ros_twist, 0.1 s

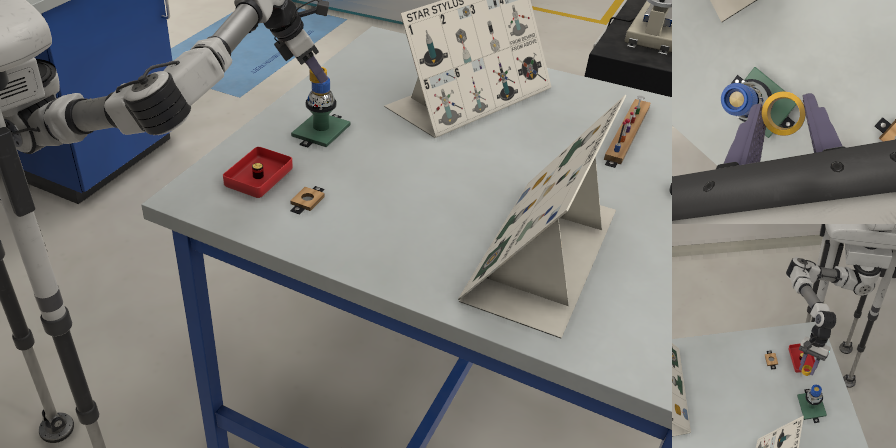R 785 -257 194, 46 -19 -87, -39 -92 0, 38. Base. Camera -259 -1387 978, 55 56 -62, 72 -70 1

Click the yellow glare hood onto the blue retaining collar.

twist: {linear: {x: 0.136, y: 0.124, z: -0.036}, angular: {x: 0.00, y: 0.03, z: 0.15}}
gripper: {position: 0.028}
cmd_vel: {linear: {x: 0.000, y: 0.000}, angular: {z: 0.00}}
